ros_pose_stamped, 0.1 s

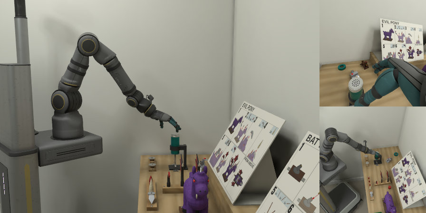R 463 -219 207, 59 12 -80, 21 -98 0, 81, tips 13 -10 104, 19 89 104, 5 82 106. Base. Camera -551 -1347 540, 64 76 -15, 76 -64 0
pose: {position: {x: 0.4634, y: -0.2185, z: 0.2068}, orientation: {x: -0.943, y: -0.099, z: -0.316, w: 0.033}}
gripper: {position: 0.0806}
thumb: {thumb_x: 0.0127, thumb_y: -0.0095, thumb_z: 0.1036}
index: {index_x: 0.0195, index_y: 0.0887, index_z: 0.1044}
middle: {middle_x: 0.0046, middle_y: 0.0816, middle_z: 0.1058}
base: {forward: 0.0000, left: 0.0000, turn_left: 0.000}

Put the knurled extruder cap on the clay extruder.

thumb: {thumb_x: 0.0127, thumb_y: -0.0098, thumb_z: 0.1038}
index: {index_x: 0.0199, index_y: 0.0896, index_z: 0.1043}
middle: {middle_x: 0.0053, middle_y: 0.0892, middle_z: 0.1054}
base: {forward: 0.0002, left: 0.0001, turn_left: 0.000}
